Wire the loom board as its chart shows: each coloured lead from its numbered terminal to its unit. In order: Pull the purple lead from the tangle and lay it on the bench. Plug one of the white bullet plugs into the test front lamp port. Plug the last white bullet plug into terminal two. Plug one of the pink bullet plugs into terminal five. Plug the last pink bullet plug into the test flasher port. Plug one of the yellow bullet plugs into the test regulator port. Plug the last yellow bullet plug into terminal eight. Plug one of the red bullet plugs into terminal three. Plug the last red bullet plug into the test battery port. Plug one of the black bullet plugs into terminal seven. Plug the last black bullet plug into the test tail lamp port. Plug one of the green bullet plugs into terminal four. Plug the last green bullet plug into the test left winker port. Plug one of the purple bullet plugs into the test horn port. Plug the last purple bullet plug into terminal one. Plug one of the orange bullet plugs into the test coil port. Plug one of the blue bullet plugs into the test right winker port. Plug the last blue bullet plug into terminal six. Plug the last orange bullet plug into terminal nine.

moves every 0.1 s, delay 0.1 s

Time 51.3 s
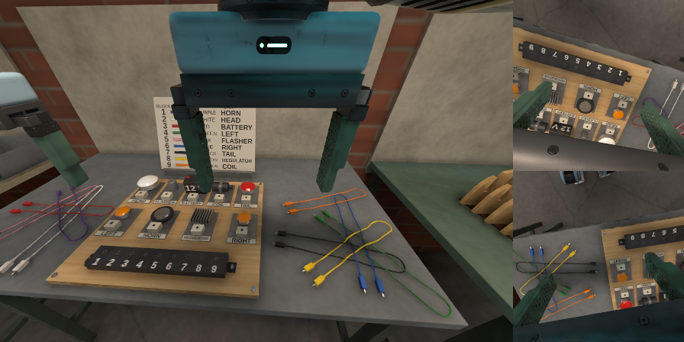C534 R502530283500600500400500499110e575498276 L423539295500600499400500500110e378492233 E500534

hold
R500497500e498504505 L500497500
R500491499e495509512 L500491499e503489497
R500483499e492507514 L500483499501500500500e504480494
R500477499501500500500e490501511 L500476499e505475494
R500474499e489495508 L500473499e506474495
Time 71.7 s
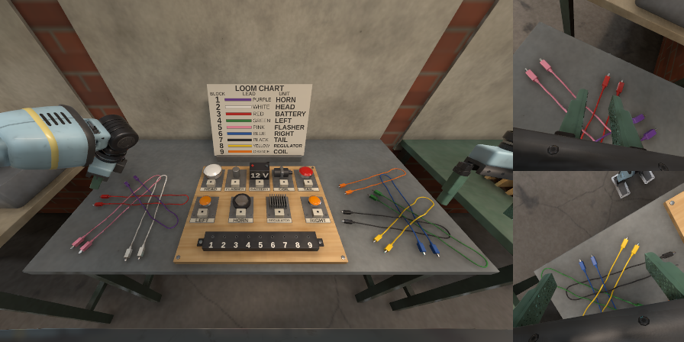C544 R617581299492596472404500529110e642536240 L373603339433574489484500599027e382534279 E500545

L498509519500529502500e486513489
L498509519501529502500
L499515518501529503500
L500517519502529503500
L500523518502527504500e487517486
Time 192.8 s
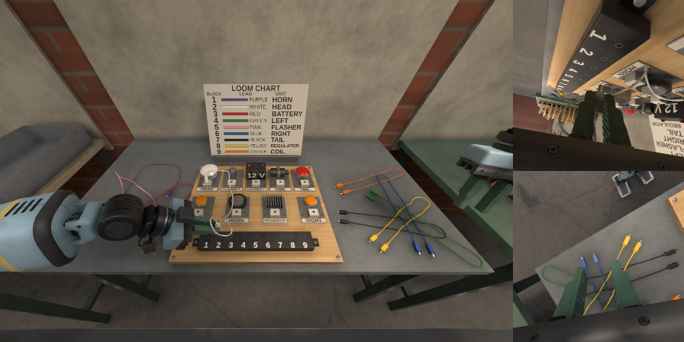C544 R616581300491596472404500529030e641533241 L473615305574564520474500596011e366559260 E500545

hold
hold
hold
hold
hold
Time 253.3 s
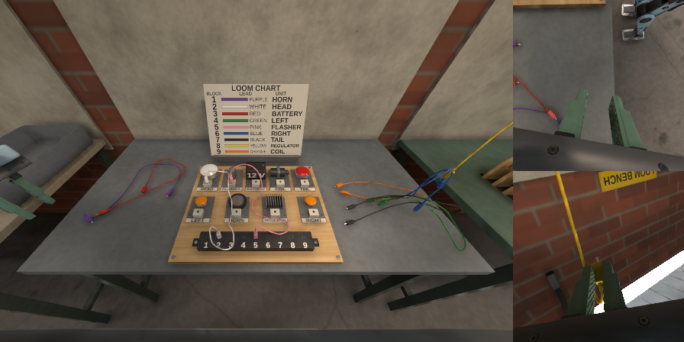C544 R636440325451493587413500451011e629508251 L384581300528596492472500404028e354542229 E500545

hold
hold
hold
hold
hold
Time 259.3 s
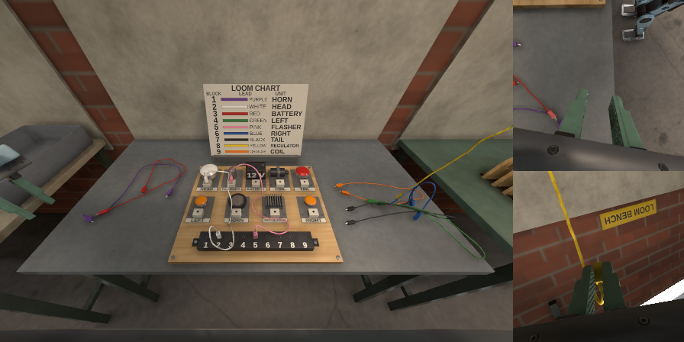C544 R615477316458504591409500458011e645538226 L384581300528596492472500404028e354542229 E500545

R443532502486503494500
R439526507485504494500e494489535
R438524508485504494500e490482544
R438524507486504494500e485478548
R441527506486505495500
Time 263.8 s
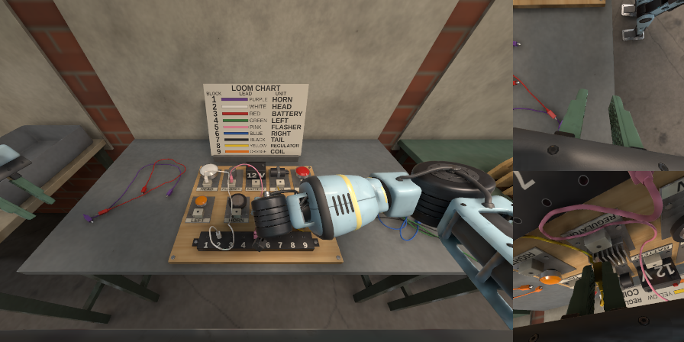C544 R516617324517579560404500527011e583562296 L384581300528596492472500404028e354542229 E500545

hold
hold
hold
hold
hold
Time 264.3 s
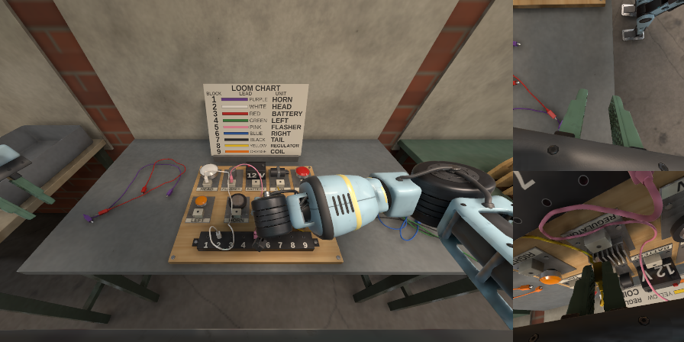C544 R516617324517579560404500527011e583562296 L384581300528596492472500404028e354542229 E500545

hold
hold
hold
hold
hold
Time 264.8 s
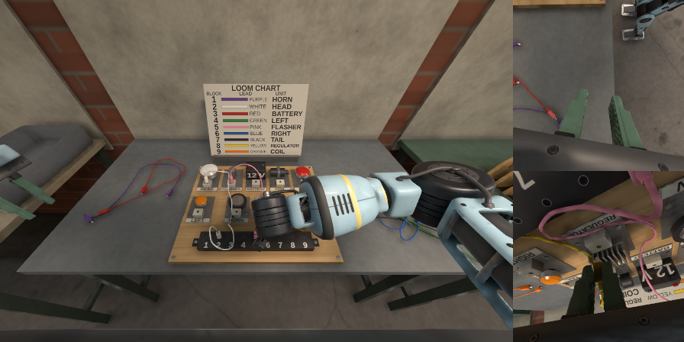C544 R516617324517579560404500527011e583562296 L384581300528596492472500404028e354542229 E500545

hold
R498505501
R496510502501500500500
R497511501
R499509501
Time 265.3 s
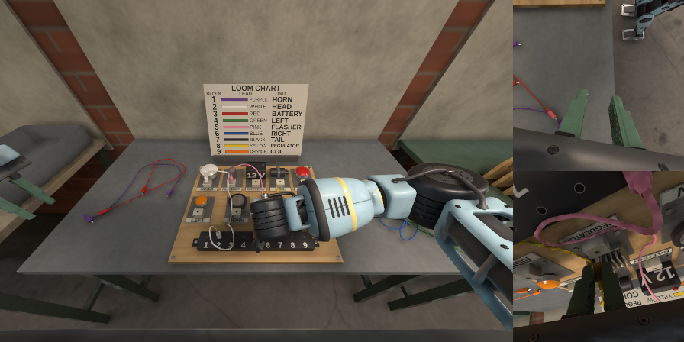C544 R515620325517578560404500527011e582564296 L384581300528596492472500404028e354542229 E500545

R500509500
R500509500
R500510500
R500511501
R500511501
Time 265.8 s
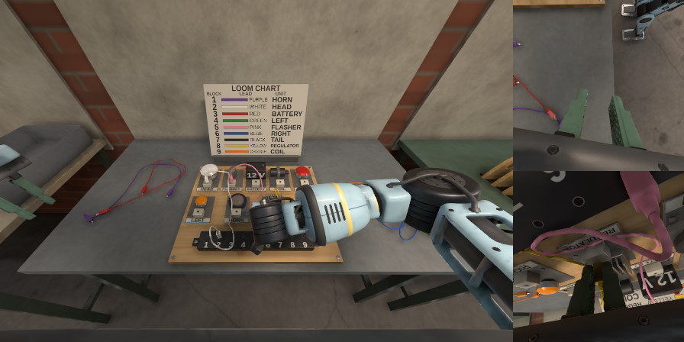C544 R515623325517577561404500527011e581566296 L384581300528596492472500404028e354543229 E500545

R500508501
R500503500
R500501500
R500500500
hold
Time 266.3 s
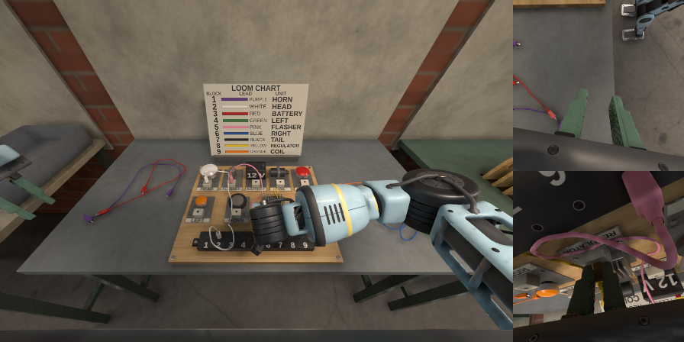C544 R515624325517578560404500527011e581567295 L384581300528596492472500404028e354542229 E500545

hold
hold
hold
hold
hold
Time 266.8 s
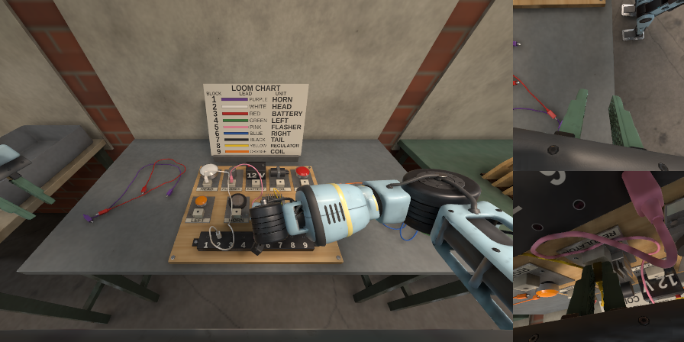C544 R515624325517578560404500527011e581567295 L384581300528596492472500404028e354542229 E500545

hold
hold
hold
hold
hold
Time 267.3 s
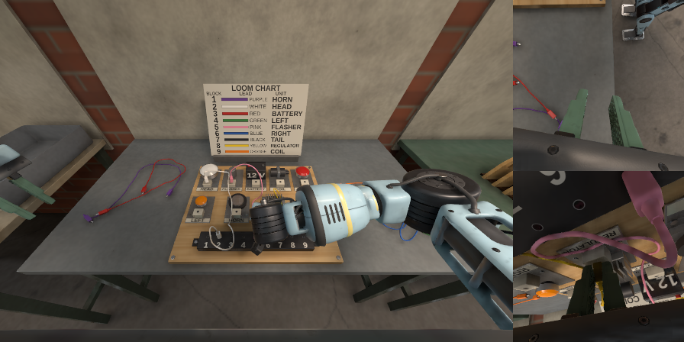C544 R515624325517578560404500527011e581567295 L384581300528596492472500404028e354542229 E500545

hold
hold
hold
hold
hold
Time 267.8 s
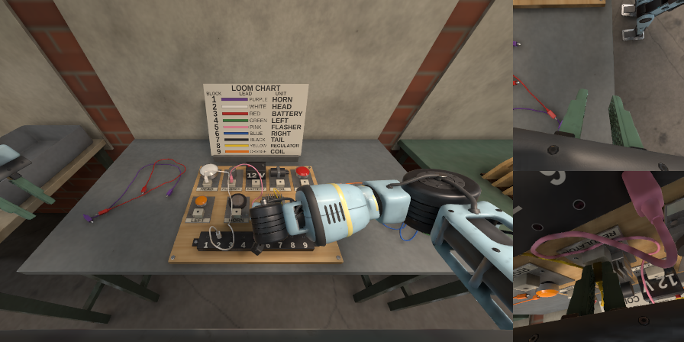C544 R515624325517578560404500527011e581567295 L384581300528596492472500404028e354542229 E500545

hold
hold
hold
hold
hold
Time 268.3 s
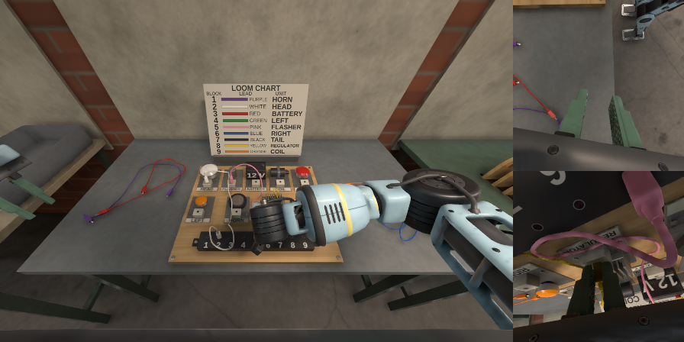C544 R515624325517578560404500527011e581567295 L384581300528596492472500404028e354542229 E500545

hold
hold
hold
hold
R500500500500500500510
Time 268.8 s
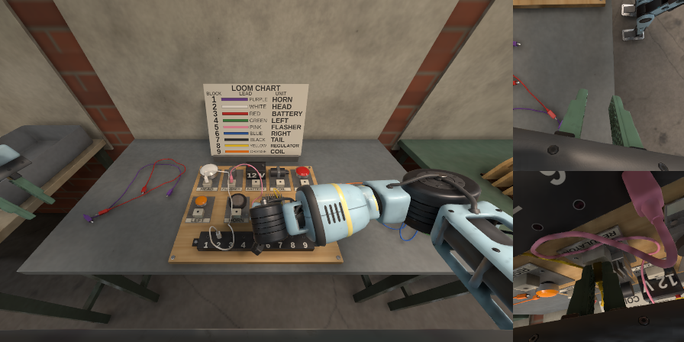C544 R515624325517578560404500527011e581567295 L384581300528596492472500404028e354542229 E500545

hold
hold
R499495497e498494501
R498486492
R497475489499498500500
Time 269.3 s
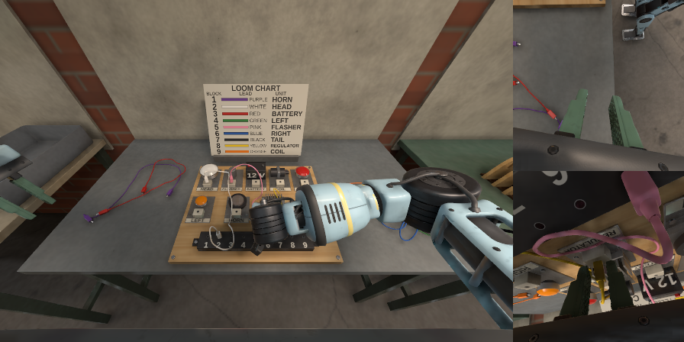C544 R514622324517578560404500527021e581566295 L384581300528596492472500404028e354543229 E500545

R499468487496496501507
R505463490491491502500
R512464494486486502500e533473495
R520473497483482501500e541475489
R526486497481480501500e545484483
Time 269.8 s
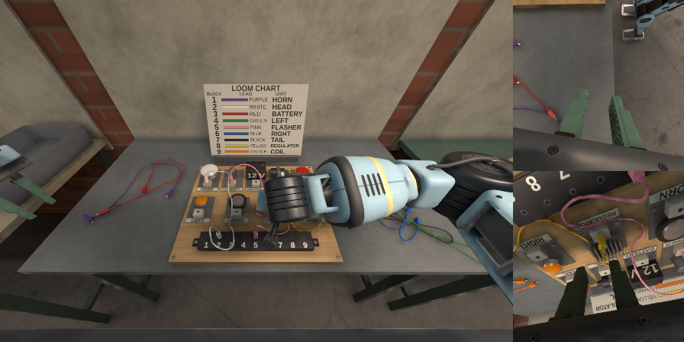C544 R517605319505587550401500510028e589556295 L384581300528596492472500404028e354542229 E500545

R531496496481480500500e541490481
R534501496481480498500
R535502496481480497500
R535502496482480496500
R536502496482480494500
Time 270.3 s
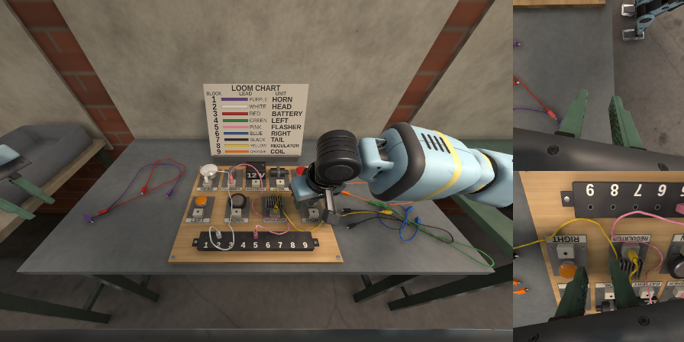C544 R534603317495598517404500473028e609551285 L384581300528596492472500404028e354542229 E500545

R536502496483480492500
R537502497483480491500
R538501497484480490500
R538500498485480488500e499493501
R539500498486480487500e496489503
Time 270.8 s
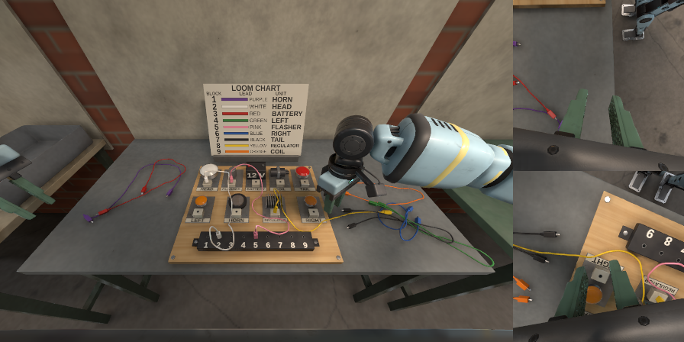C544 R554604315510599487421500439028e615549282 L384581300528596492472500404028e354542229 E500545

R539499498487480486500e496484503
R540499499488480485500e496479503
R540499500489480484500e495476503
R539499501490480484500e493476503
R539501502491480483500e492478503
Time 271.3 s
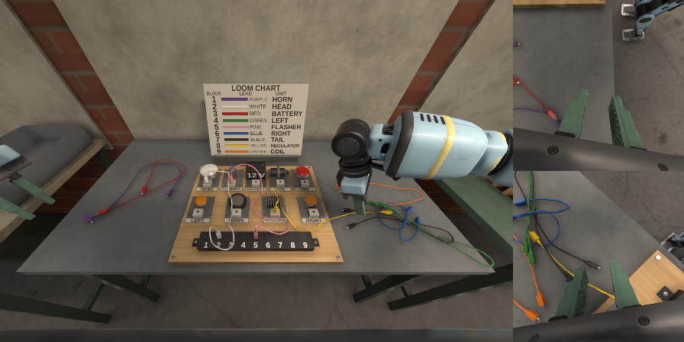C544 R575604314542587475448500415028e613540283 L384581300528596492472500404028e354542229 E500545

R537505502492479482500e492487504
R533511502494481483500e494498504
R528514503496482484500e497505503
R521515503497485487500e496508504
R514513502498490491500e497507503
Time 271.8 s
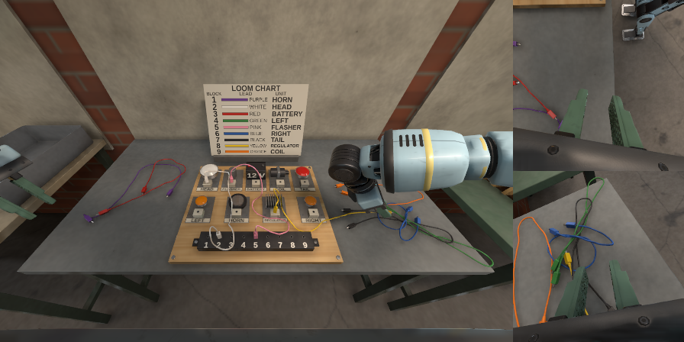C544 R593609316573567486481500402028e610536285 L384581300528596492472500404028e354542229 E500545

R507507501500494495500e497502502
Re498500501
R500501500
hold
R500500500500500500484
R504504504
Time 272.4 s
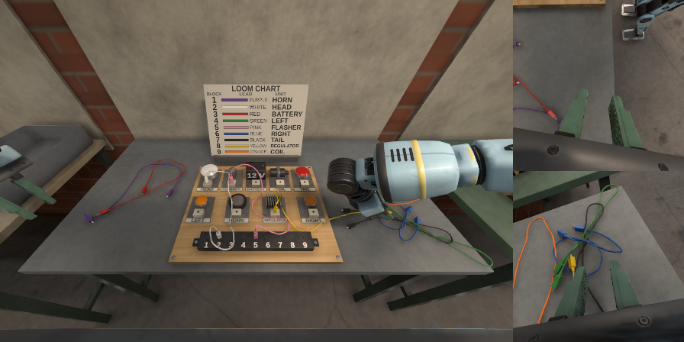C544 R596612316578562491488500401028e609538286 L384582300528596492472500404028e354543229 E500545

R510510510500499500500
R517518518500498500500
R523523524500497500500
R525525526500496500500
R526525526500496500500
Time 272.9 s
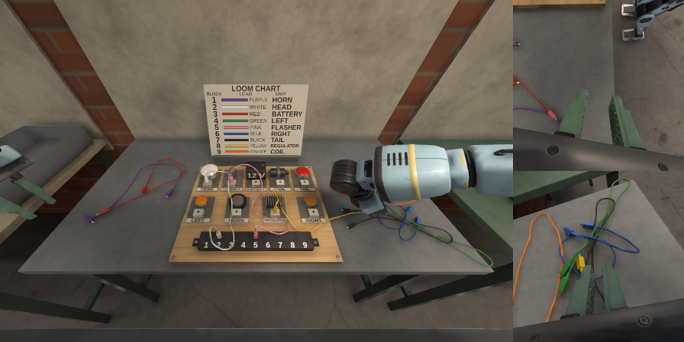C544 R603619323578562493491500400012e608541286 L384582300528596492472500404028e354543229 E500545

R522524522500496500500
R515521516e500520500
R509516509
R506512503
R506507501
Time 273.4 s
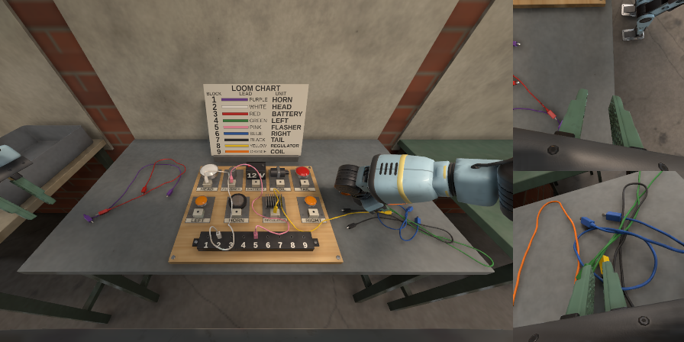C544 R612630333579561496495499400012e608550286 L384581300528596492472500404028e354542229 E500545

R508504500500499500500
R511501499
R514502499
R516503499e511505492
R516502500e511507492
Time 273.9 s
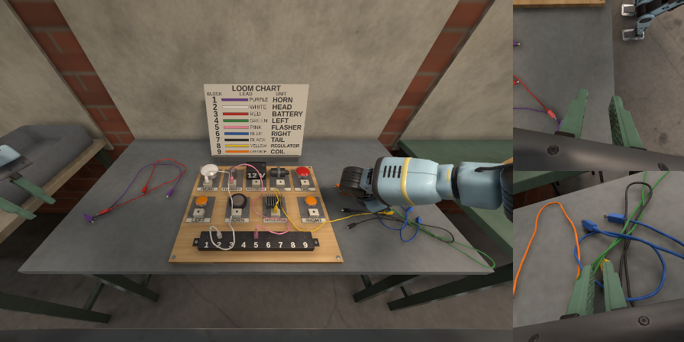C544 R617632333579561497496500400012e610551285 L384581300528596492472500404028e354543229 E500545

R515500499e509504493
R514500499500500500516
R509499500
R501497500
R490491498
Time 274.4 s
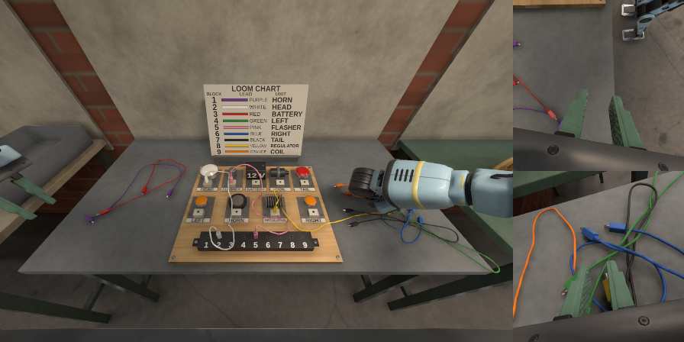C544 R624632333579562497496500400028e614553282 L384582300528596492472500404028e354543229 E500545

R480485495
R475483495
R477485495
R485491497
R493496499
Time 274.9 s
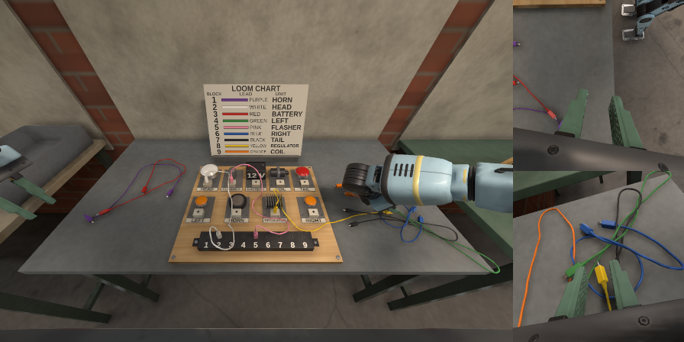C544 R615625331579562497496500400028e613549283 L384582300528596492472500404028e354542229 E500545

hold
hold
hold
hold
hold
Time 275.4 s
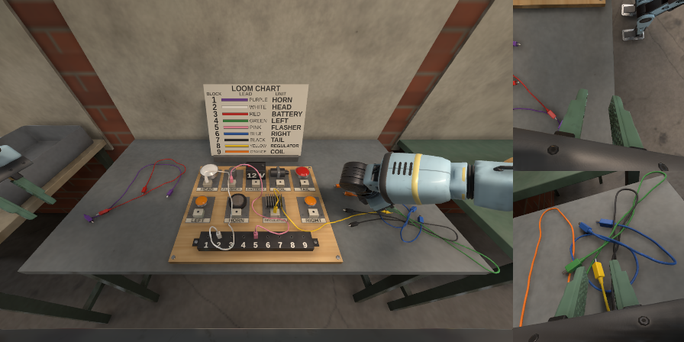C544 R613624330579562497496500400028e613549283 L384582300528596492472500404028e354542229 E500545

hold
hold
hold
hold
hold
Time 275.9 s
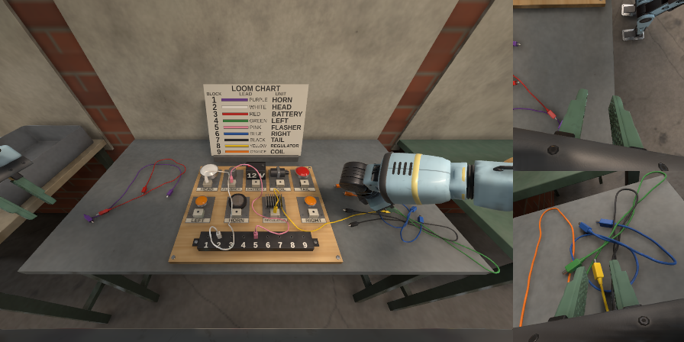C544 R613624331579562497496500400028e613549283 L384582300528596492472500404028e354543229 E500545

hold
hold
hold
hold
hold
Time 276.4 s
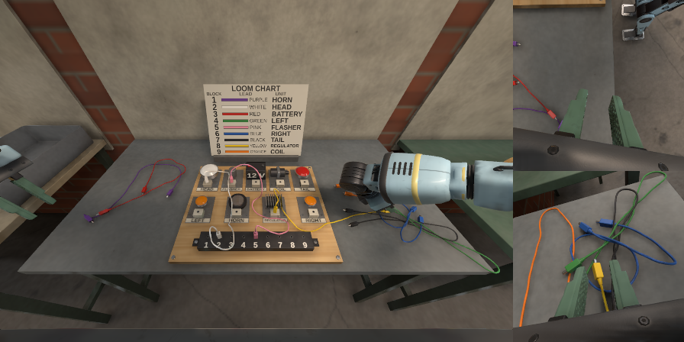C544 R613624330579562497496500400028e613549283 L384582300528596492472500404028e354543229 E500545

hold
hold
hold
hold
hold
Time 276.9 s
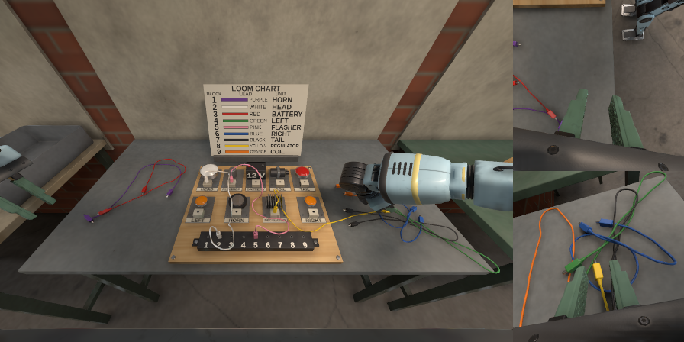C544 R613624330579562497496500400028e613549283 L384582300528596492472500404028e354543229 E500545

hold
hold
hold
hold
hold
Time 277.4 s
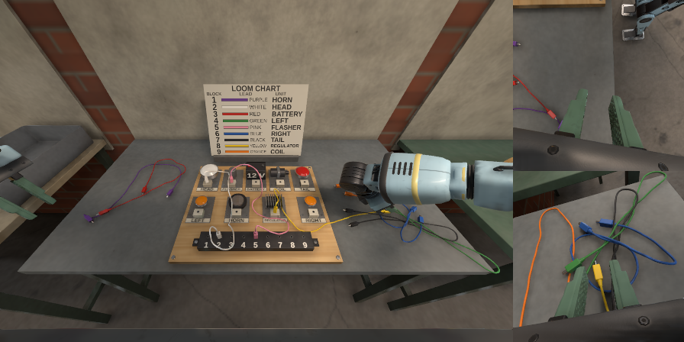C544 R613624330579562497496500400028e613549283 L384582300528596492472500404028e354543229 E500545

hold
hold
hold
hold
R501508498500497500484
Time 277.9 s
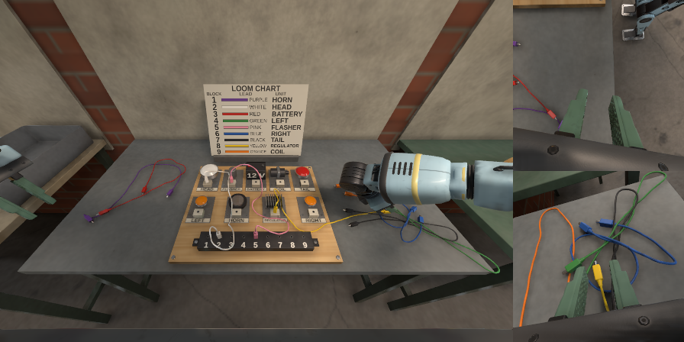C544 R613624330579562497496500400028e613549283 L384582300528596492472500404028e354543229 E500545

R503515496500494500500
R503519495500495500500
R502518497500497500500
R503513499
R504507500
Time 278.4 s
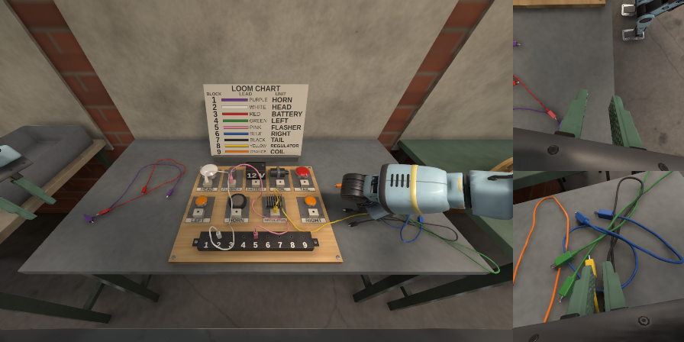C544 R614632329579561502503500400012e614552282 L384582300528596492472500404028e354543229 E500545

R508502501
R511501500e504496497
R513500500
R514500500
R514500501
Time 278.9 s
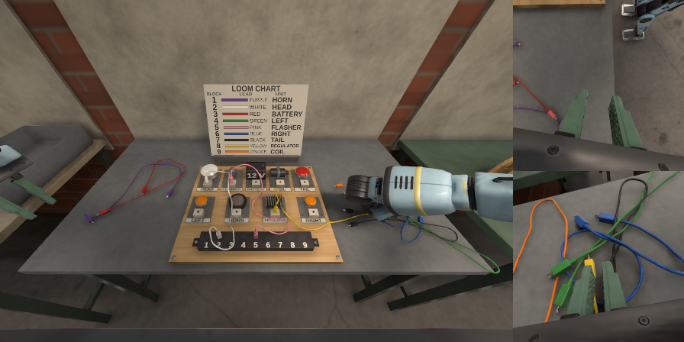C544 R619633329579561502503500400012e615552281 L384582300528596492472500404028e354543229 E500545

R514500501
R514501500
R514501500
R514501500e509505492
R514501500500500500516e509506491
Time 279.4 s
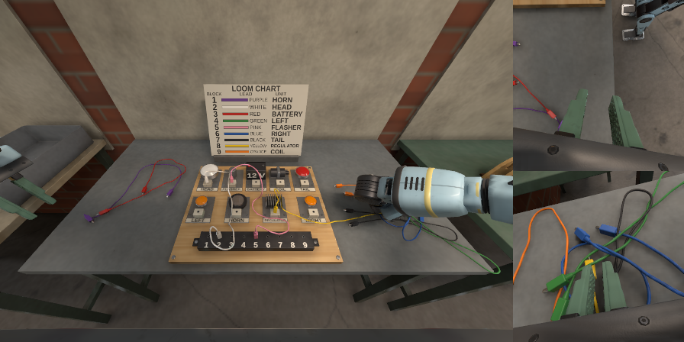C544 R626633329579561502503500400012e618552279 L384582300528596492472500404028e354542229 E500545

R507499500
R499495502
R487490504
R477484506
R474483506
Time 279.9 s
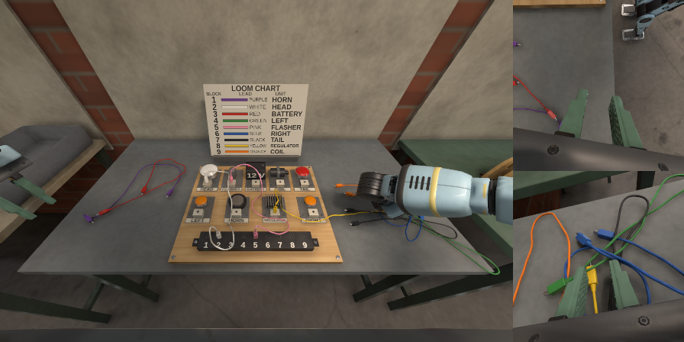C544 R625630330579561502503500400028e620553277 L384581300528596492472500404028e354542229 E500545

R479487504
R488492503
hold
hold
hold
R507503500500500500491
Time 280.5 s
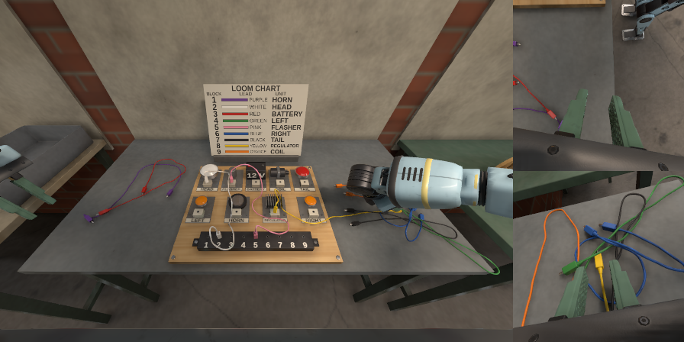C544 R618625332579561502503500400028e617551280 L384581300528596492472500404028e354542229 E500545

R515507501500501500500
R519511501
R518513501500501500500
R513515500
R506515500
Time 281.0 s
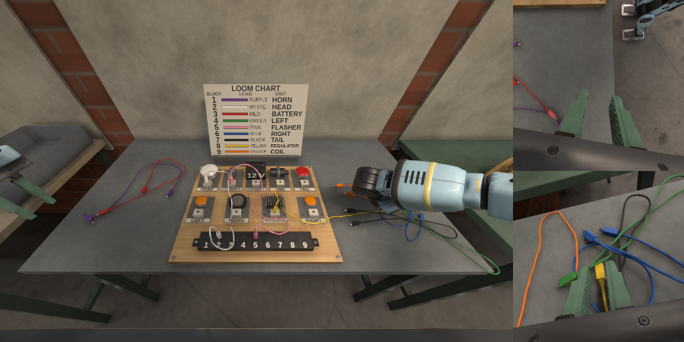C544 R625629332579561501502500400019e618553278 L384581300528596492472500404028e354542229 E500545

R502511500
R501506500
hold
hold
R499500500500500500481
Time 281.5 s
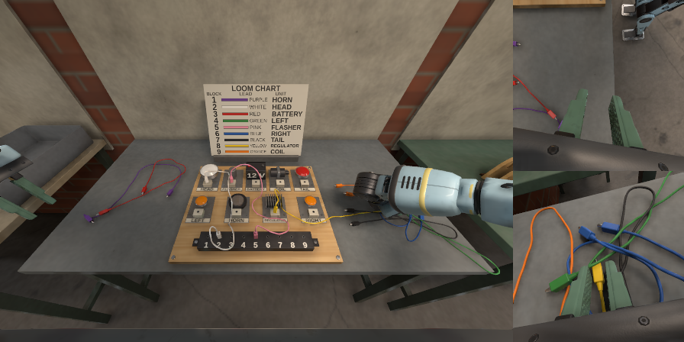C544 R627634332579561501501500400019e617556279 L384581300528596492472500404028e354542229 E500545

hold
hold
hold
hold
hold
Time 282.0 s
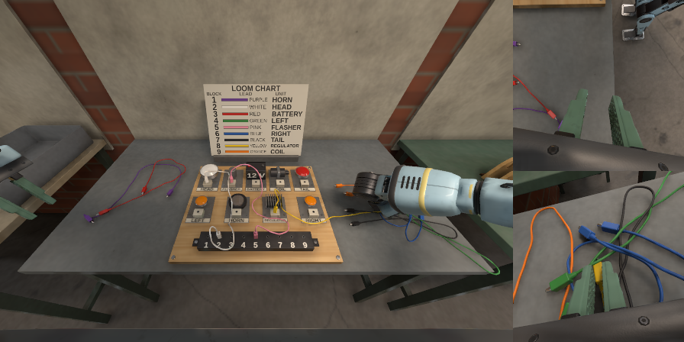C544 R627634332579561501501500400011e617556279 L384581300528596492472500404028e354542229 E500545

R492498500
R483495500e494495506
R479489499500502502500
R481481498500505504500
R485467496501509506500
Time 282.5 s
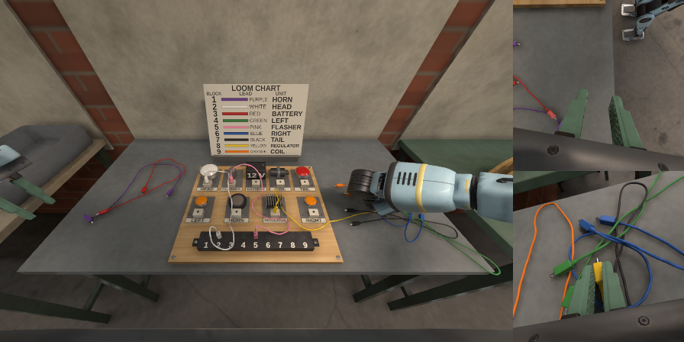C544 R620630332578563500500500400011e616554280 L384581300528596492472500404028e354542229 E500545

R487454494501512508500
R487445493501515511500
R485441493502517512500e507470493
R480443495503518513500e501462496
R474447496504520515500e496461499
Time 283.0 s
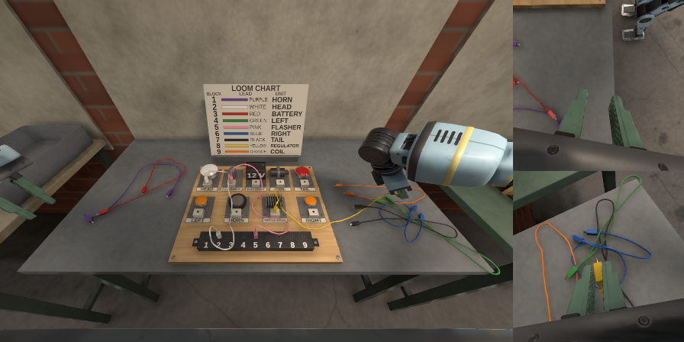C544 R612604329563576485475501403011e620543277 L384581300528596492472500404028e354543229 E500545

R468456498505522515500e493465500
R464465500507523515500e494476500
R461476503509523515500e495488501
R459485505510523514500e497494500
R457492505511523513500e497497502
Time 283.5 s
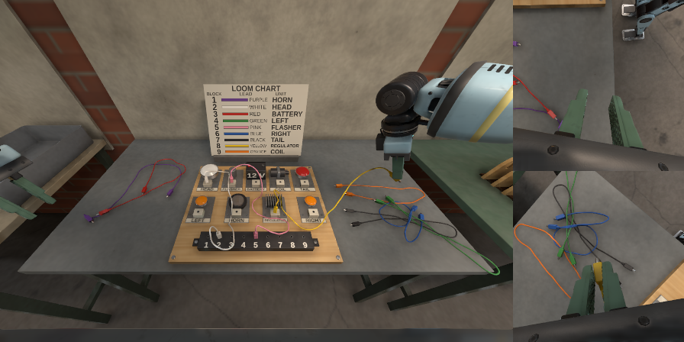C544 R593585329532592476439501421011e617528277 L384581300528596492472500404028e354543229 E500545

R456494505512522512500
R456494503513522511500
R457496500514523510500
R457496495515523509500
R459495491515522508500
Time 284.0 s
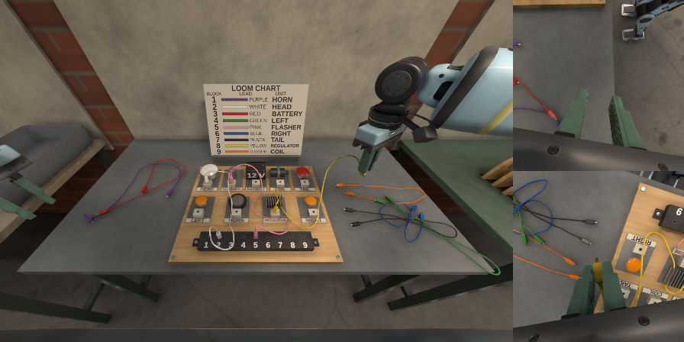C544 R570582330505600492411501454011e617526276 L384581300528596492472500404028e354542229 E500545

R459494487516522506500
R459493484517522505500
R460493479516522504500
R460494475516523503500
R460494472517523501500e479478510
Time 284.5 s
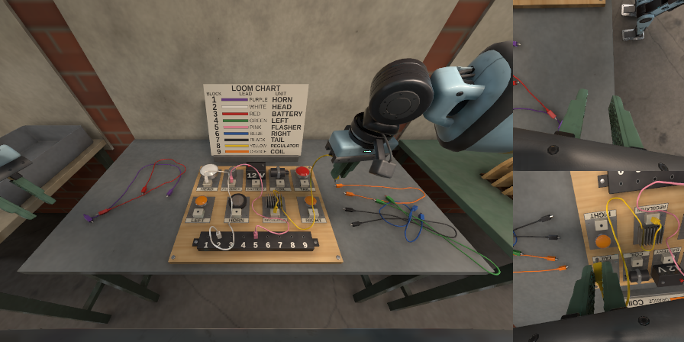C544 R548578321499598521400501493011e618524274 L384581300528596492472500404028e354542229 E500545

R462495471517523499500
R464503470516523498500
R467515473515522497500
R474532479513519496500
R481548485511516496500e438515530
